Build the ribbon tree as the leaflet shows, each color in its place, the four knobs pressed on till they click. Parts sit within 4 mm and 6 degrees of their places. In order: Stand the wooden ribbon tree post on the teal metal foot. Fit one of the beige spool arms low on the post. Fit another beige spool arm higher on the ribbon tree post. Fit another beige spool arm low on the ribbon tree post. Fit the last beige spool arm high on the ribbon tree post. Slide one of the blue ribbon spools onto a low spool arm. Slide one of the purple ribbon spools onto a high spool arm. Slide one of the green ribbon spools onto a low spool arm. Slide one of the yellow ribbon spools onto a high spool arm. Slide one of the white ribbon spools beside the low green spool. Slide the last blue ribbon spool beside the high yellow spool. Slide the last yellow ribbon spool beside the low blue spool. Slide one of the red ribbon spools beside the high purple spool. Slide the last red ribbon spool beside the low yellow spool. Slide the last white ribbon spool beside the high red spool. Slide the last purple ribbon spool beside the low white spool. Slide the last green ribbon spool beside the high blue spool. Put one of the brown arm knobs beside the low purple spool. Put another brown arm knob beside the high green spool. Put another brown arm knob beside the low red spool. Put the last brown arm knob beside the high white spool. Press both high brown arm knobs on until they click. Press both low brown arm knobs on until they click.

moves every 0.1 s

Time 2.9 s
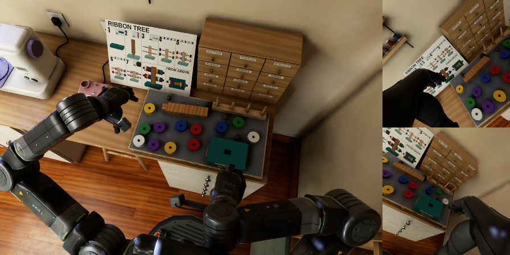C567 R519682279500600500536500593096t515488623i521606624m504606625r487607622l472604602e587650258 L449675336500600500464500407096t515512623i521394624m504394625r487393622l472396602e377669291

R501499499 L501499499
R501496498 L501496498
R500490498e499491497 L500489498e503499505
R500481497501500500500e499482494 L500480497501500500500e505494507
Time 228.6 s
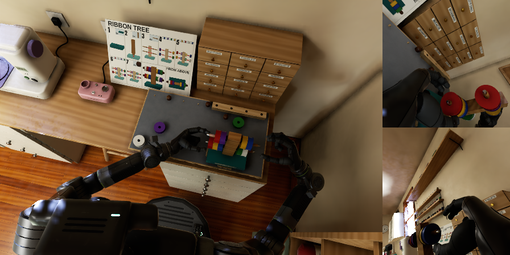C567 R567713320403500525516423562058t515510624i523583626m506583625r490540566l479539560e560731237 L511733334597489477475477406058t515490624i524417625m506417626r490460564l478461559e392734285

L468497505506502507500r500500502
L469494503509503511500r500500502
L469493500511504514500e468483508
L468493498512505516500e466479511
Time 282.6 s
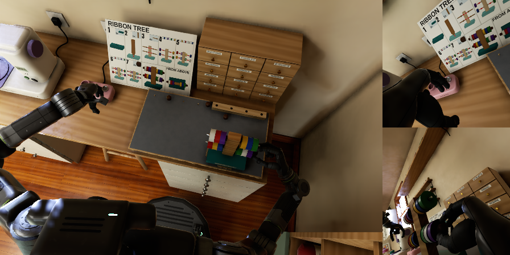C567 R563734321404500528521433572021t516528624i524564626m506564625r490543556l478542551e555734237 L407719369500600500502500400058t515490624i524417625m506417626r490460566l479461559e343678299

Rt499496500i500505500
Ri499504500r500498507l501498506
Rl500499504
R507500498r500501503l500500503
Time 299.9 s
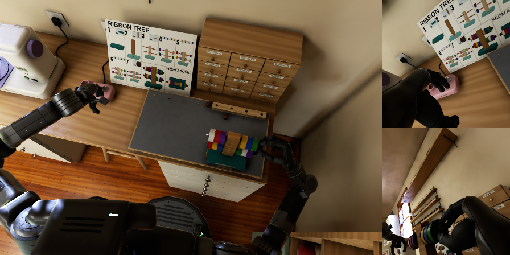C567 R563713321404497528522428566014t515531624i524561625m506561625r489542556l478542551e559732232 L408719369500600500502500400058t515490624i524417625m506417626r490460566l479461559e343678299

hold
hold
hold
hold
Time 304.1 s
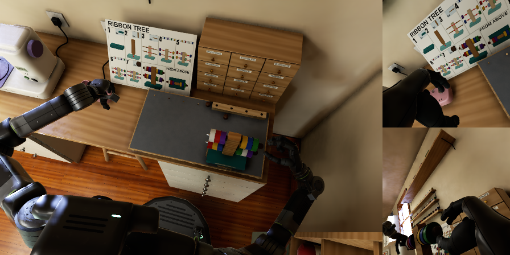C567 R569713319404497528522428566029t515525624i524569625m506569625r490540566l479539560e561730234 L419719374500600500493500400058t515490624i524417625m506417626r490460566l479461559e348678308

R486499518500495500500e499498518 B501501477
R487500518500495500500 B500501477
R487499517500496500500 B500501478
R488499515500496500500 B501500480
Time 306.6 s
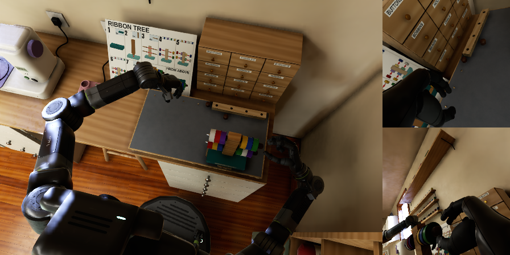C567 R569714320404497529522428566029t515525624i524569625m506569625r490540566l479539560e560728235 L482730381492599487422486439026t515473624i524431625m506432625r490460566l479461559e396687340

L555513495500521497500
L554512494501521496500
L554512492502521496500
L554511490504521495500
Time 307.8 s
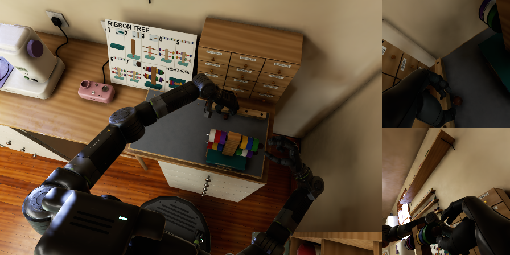C567 R569714319404496529522428566029t515525624i524569625m506569625r490540566l479539560e559728235 L537744370500600505400499504029t515475625i523431626m506431625r490460566l479461560e447690332

hold
hold
hold
hold
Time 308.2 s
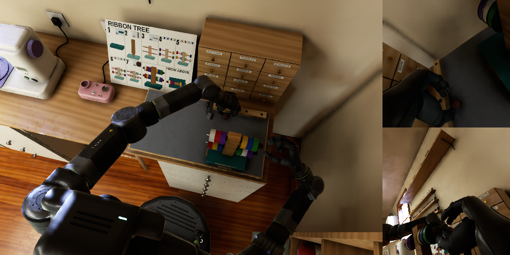C567 R569714319404496529522428566029t515525624i524569625m506569625r490540566l479539560e559728235 L538745370500600506400499505029t515475625i523431626m506431625r490460566l479461560e448689332

hold
hold
L498499500
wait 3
L498507499
L498515498501500499500e502503499
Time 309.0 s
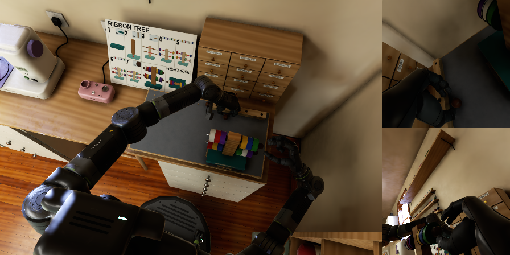C567 R569714319404497529522428566029t515525624i524569625m506569625r490540566l479539560e559728235 L538747370500600506400499505029t515475625i523431626m506431625r490460566l479461560e448689332

L499519498e503501498
L499516500e504499498
L499510500
hold
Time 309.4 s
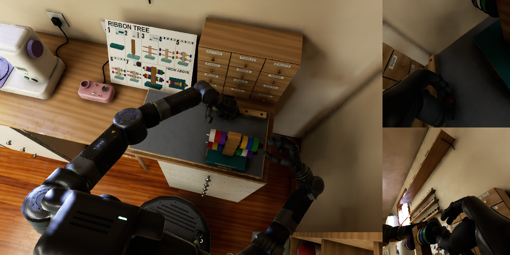C567 R569714319404497529522428566029t515525624i524569625m506569625r490540566l479539560e559728235 L538752370500600506400500505029t515475625i523431626m506431625r490460566l479461560e449690331

L498499499
hold
hold
hold
Lt500494500i500506500m500505500
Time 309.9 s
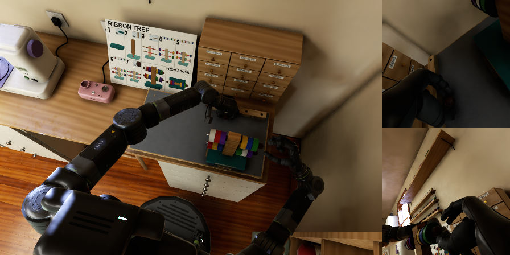C567 R569714319404497529522428566029t515525624i524569625m506569625r490540566l479539560e559728235 L538752370500600506400500505029t515475625i523431626m506431625r490460566l479461560e449690331

hold
Li500507500m500505500
Lt500495500i500507500m500505500
Li500507500m500505500
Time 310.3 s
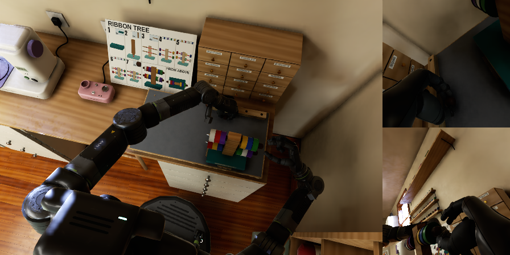C567 R569714319404496529522428566029t515525624i524569625m506569625r490540566l479539560e559728235 L538752370500600506400500505017t515470625i524439626m506437625r490460566l479461560e449690331

Lt500499500i500503499m500501500
Lt500494498i500503498m500501499r500500499l500500499
Lt501489497i499504498m500502498r500500497l500500497
Lt501488496m500504498l501500497
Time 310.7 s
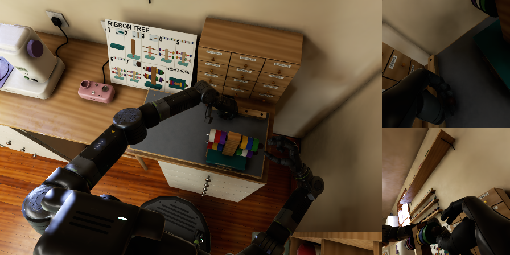C567 R569714319404497529522428566029t515525624i524569625m506569625r490540566l479539560e559728235 L538752370500600506400500505015t515469624i524439626m506437625r490460564l479461558e449690331

Li499506498m500505498r500500497
Lt501490497i499507498r500500497l501499498
Ll500500498
Lr500500497l500500498
L499497499r499500497l500500498
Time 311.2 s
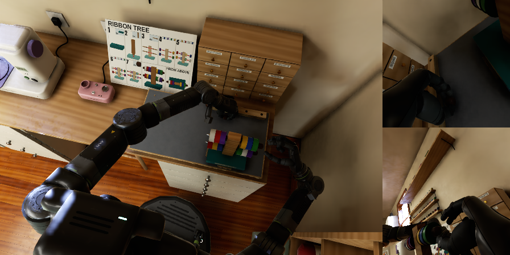C567 R569714319404497529522428566029t515525624i524569625m506569625r490540566l479539560e559728235 L538752370500600506400500505015t515468624i524440626m507438625r491460561l479460555e449690331

L499488499
L498478500499500499500r500499497l500499498
L496472500495497496500
L494472499491495492500
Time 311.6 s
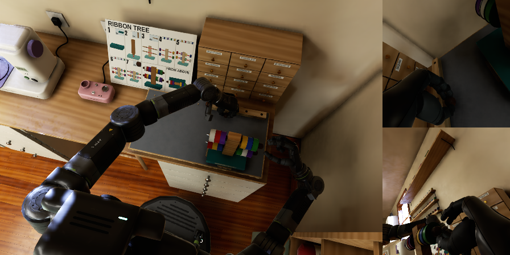C567 R569714319404496529522428566029t515525624i524569625m506569625r490540566l479539560e559728235 L538746370502600505400502504015t515468624i524440626m507438625r490459557l479460553e446688333

L490474498488492488500t502490497r499499499l500499498
L487476496487492487500
L484479495486491486500e462511508
L483481493486491486500r500498499
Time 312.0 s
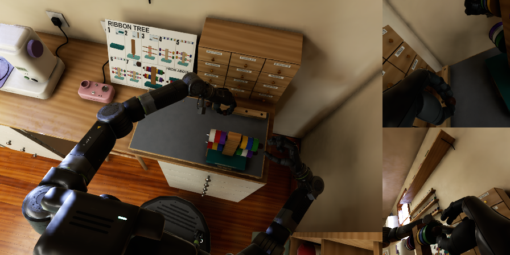C567 R569714319404497529522428566029t515525624i524569625m506569625r490540566l479539560e559728235 L535737368518598490402518492015t516469624i524440626m507438625r490458556l478459551e434691337

L481485492486490486500
L481486491486491486500
L480489490485491486500
L479491489485491486500
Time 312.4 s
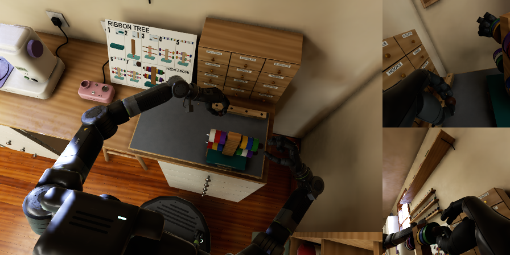C567 R569714319404496529522428566029t515525624i524569625m506569625r490540566l479539560e559728235 L529732365538589475409532475015t516469624i524440626m507438625r490457556l478459551e419697337

L479493488485491486500
L479495487486491486500
L479496486486491486500
L478498485486490486500
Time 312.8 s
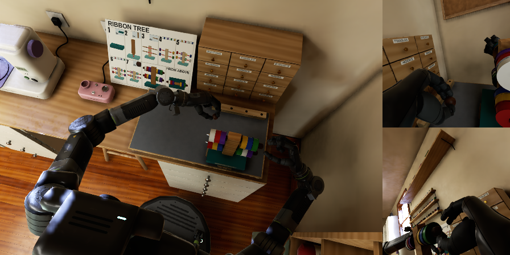C567 R569714319404497529522428566029t515525624i524569625m506569625r490540566l479539560e560728235 L522729360557575466420541457015t516469624i524440626m507438625r490457556l478459551e405706332

L478499484486490487500e469521479
L479501483486491487500e471521477
L480501483486491486500
L480503482485491486500
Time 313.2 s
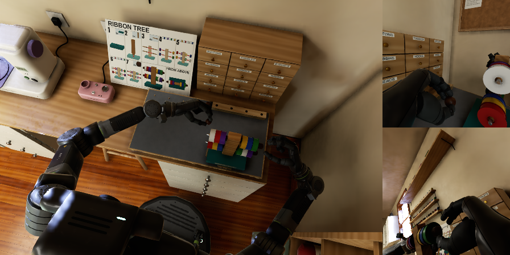C567 R569714319404497529522428566029t515525624i524569625m506569625r490540566l479539560e560728235 L514729353573557462434545440015t516469624i524440626m507438625r490457556l478459551e394715323

L481504481485491487500
L482505480486491487500
L483505479486490486500
L484506478486490486500
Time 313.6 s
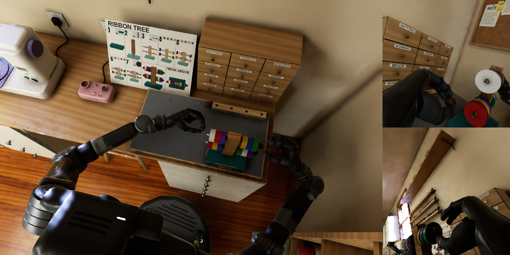C567 R569714319404497529522428566029t515525624i524569625m506569625r490540566l479539560e560728235 L508730346586535463450542424015t516469624i524440626m507438625r490457556l478459551e387725308

L486507478486490487500
L489508479486490487500
L494507481487490487500
L498507482488491488500
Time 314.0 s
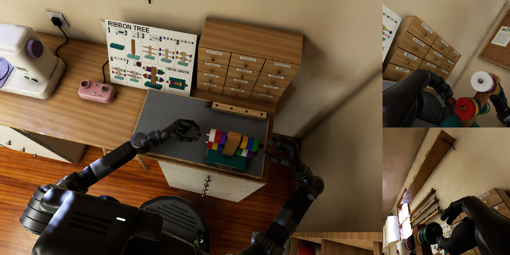C567 R569714319404497529522428566029t515525624i524569625m506569625r490540566l479539560e560728235 L504732339595514471468533411015t516469624i524440626m507438625r490457556l478459551e388736286

L503505486491493491500
L506503491493495494500
L505500496
L502500499498499498500
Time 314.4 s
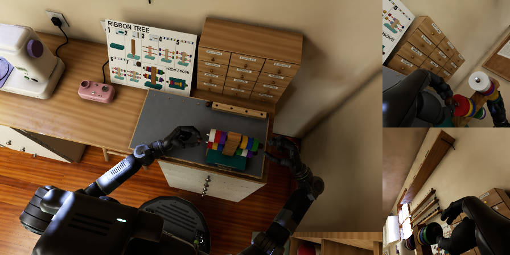C567 R569714319404496529522428566029t515525624i524569625m506569625r490540566l479539560e560728235 L506733335597502478478527406015t516469624i524440626m507438625r490457556l478459551e394740274

hold
hold
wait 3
L500500501
hold
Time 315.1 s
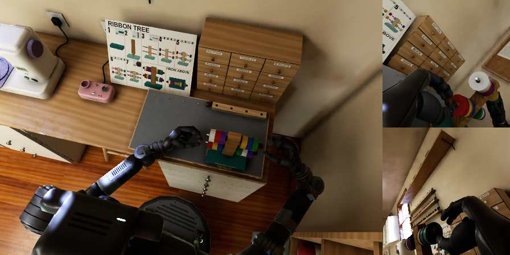C567 R569714319404497529522428566029t515525624i524569625m506569625r490540566l479539560e560728235 L506733335597501478478527406015t516469624i524440626m507438625r490457556l478459551e395740273

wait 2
L500500500
L502500500500501500500
L505500500
L506499500
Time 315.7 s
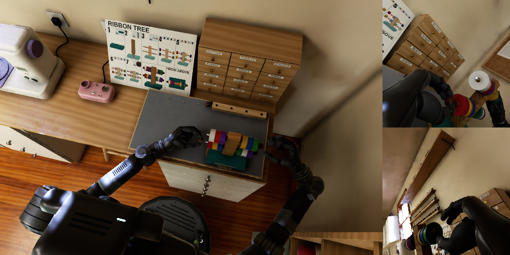C567 R569714319404497529522428566029t515525624i524569625m506569625r490540566l479539560e560728235 L507733335597502477477527406015t516469624i524440626m507438625r490457556l478459551e396741274

L506499499500501500500
L505499499
L505500498
L505500498
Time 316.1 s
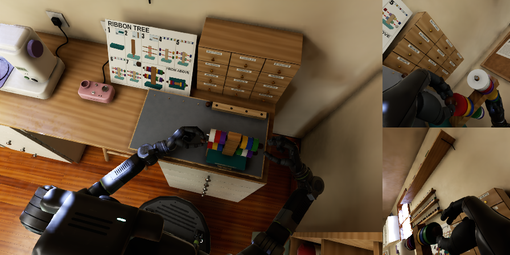C567 R569714319404497529522428566029t515525624i524569625m506569625r490540566l479539560e560728235 L509733334597502476476527407015t516469624i524440626m507438625r490457556l478459551e398741274

L505500498
L499499500
hold
L497499501
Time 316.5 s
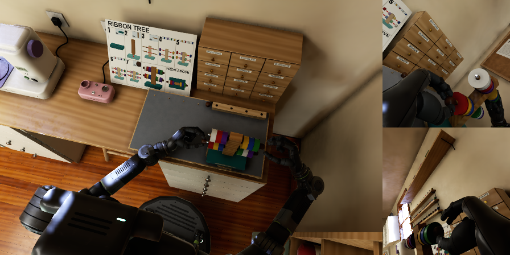C567 R569714319404497529522428566029t515525624i524569625m506569625r490540566l479539560e560728235 L510733334597502476476527407015t516468624i524440626m507438625r490457556l478459551e398741274

hold
hold
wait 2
L495500502
L491500502
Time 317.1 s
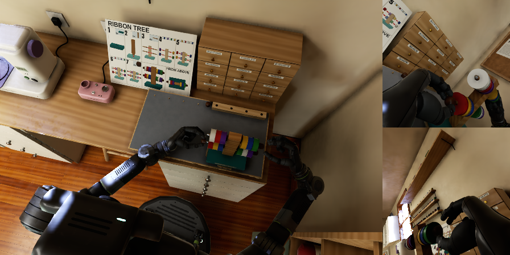C567 R569714319404497529522428566029t515525624i524569625m506569625r490540566l479539560e560728235 L509733334597502476476527407015t516469624i524440626m507438625r490457556l478459551e397741274

L491500502
hold
hold
hold
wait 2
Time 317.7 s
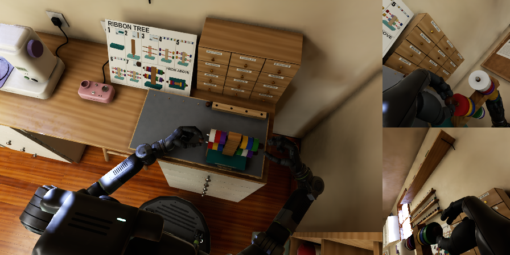C567 R569714319404497529522428566029t515525624i524569625m506569625r490540566l479539560e560728235 L507733335597502476476527407015t516469624i524440626m507438625r490457556l478459551e396741274

L501499500
L503499499500500499500
L504499499
L504499498
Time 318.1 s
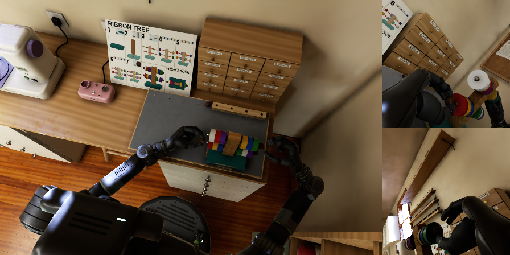C567 R569714319404497529522428566029t515525624i524569625m506569625r490540566l479539560e560728235 L508733334597501476477527407015t516469624i524440626m507438625r490457556l478459551e398741273

L504499499500501500500
L504499499
L504500499
L504500499
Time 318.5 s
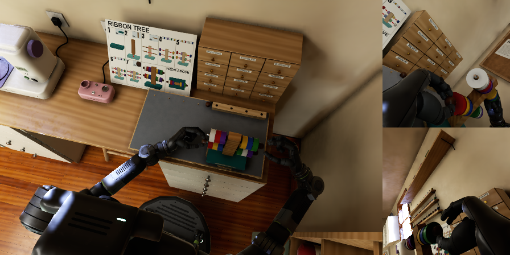C567 R569714319404497529522428566029t515525624i524569625m506569625r490540566l479539560e560728235 L510733334597501475476527407015t516469624i524440626m507438625r490457556l478459551e399741274

L504500499
hold
L501499500
L499499500
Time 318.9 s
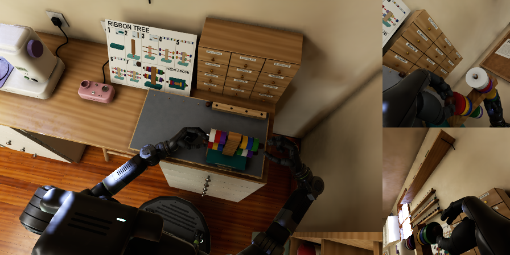C567 R569714319404497529522428566029t515525624i524569625m506569625r490540566l479539560e560728235 L511733334597501475476527407015t516469624i524440626m507438625r490457556l478459551e400741274

hold
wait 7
Lt501492498i499506498
Lt500497499i499502499m500501499
Lt500501500i500499500m500499500
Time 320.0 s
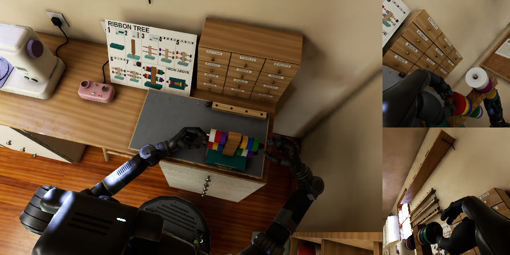C567 R569714319404497529522428566029t515525624i524569625m506569625r490540566l479539560e560728235 L511733334597501475476527407015t516469624i524440626m507438625r490457556l478459551e399741274

Lt500501500
Lt500502500i500498500m500498500
Lt500502500i500498500m500497500
Lt500505500i500494500m500495500r500501501l500500501
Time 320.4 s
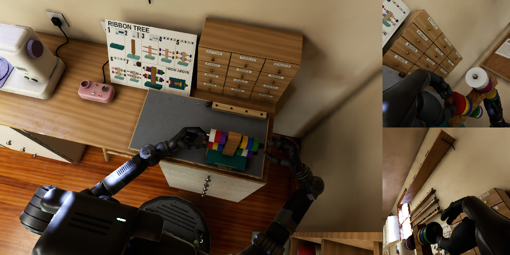C567 R569714319404497529522428566029t515525624i524569625m506569625r490540566l479539560e560728235 L511733334597501475476527407020t516471624i524437626m507436625r490457556l478459551e399741274

Li500493500m500495500r500502504l500501503
Lt499503500r500501503l501503504
Lr500502506l501502505
L498500501r500501504l500501503
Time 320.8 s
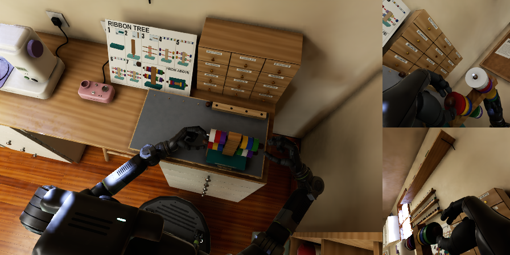C567 R569714319404497529522428566029t515525624i524569625m506569625r490540566l479539560e560728235 L511733334597501475476527407030t515475624i524430626m507431625r490459560l479461555e399741274

L487500503m500500501l500500502
L475500506i500501500r500500502l500500502
L471500511500505505500r500500502
L475500515500510510500r500500502l501500502
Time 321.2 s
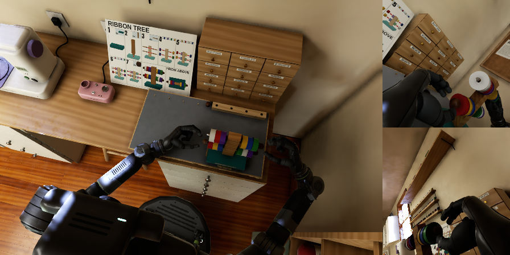C567 R569714319404496529522428566029t515525624i524569625m506569625r490540566l479539560e560728235 L504734335596503474474526407030t515476624i524431626m507431626r490460564l478461558e393740275

L484500520501513515500r500500502l501500502
L489502523501514517500
L495503527503513518500
L499503528504512518500
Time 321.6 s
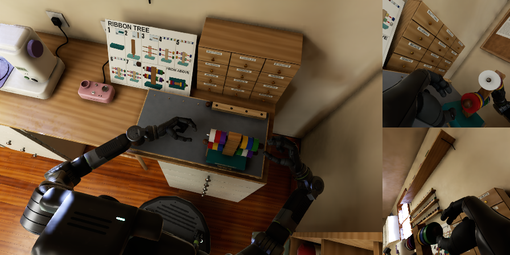C567 R569714319404497529522428566029t515525624i524569625m506569625r490540566l479539560e560728235 L499735343588523457453520414029t515476624i524431626m507431626r490460566l479461559e381727301

L503503529506509519500e500458558
L505503530507507520500
L507502531508505520500
L510502530508503520500
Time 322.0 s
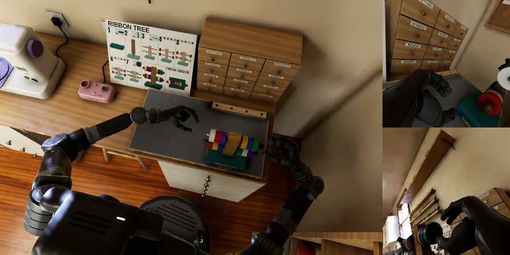C567 R569714319404497529522428566029t515525624i524569625m506569625r490540566l479539560e560728235 L501738354574547452440513421029t515476624i524431626m507431626r490460566l479461559e383712321

L512501530509501521500
L513501528510498520500
L514500527510496520500
L514500525510494519500
